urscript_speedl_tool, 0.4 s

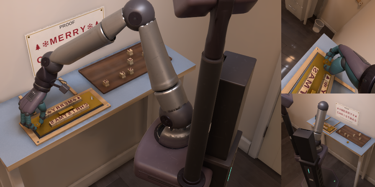R -353 981 940, 1 100 1, -72 1 -70, 17, tips 14 30 124, 24 62 125, 6 62 124, -10 40 59, -21 40 54. Base. Camera 1013, 1 66 75, 100 -2 0

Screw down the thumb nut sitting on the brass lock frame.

speedl(in_tool([-0.002, 0.000, 0.001, -0.01, -0.01, 1.39]), a=5)
rq_move(249)
set_thumb([0.000, 0.000, 0.000])
set_index([0.000, 0.000, 0.000])
set_middle([0.000, 0.000, 0.000])
set_ring([0.000, 0.002, -0.002])
set_little([-0.001, 0.003, -0.003])
set_base([0.000, 0.000, 0.000])
